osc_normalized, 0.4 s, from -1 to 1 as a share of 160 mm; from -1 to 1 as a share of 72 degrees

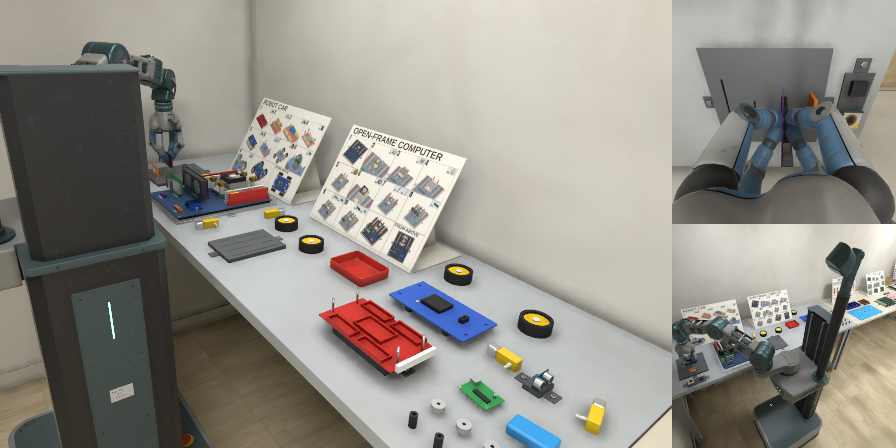R 575 -395 76, 1 0 -100, 70 72 0, 7, tips 0 -12 156, 14 0 156, 0 14 156, -12 0 156. Base. Camera -1130 159 558, 73 -56 -39, -59 -80 5

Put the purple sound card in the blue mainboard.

[-0.216, 0.199, 0.221, 0.000, 0.000, 0.000, 1.00, 0.000, 0.000, 0.000, 0.000, 0.000, 0.000, 0.000, 0.000, 0.000, 0.000, 0.000, 0.000, 0.000, 0.000, 0.000]
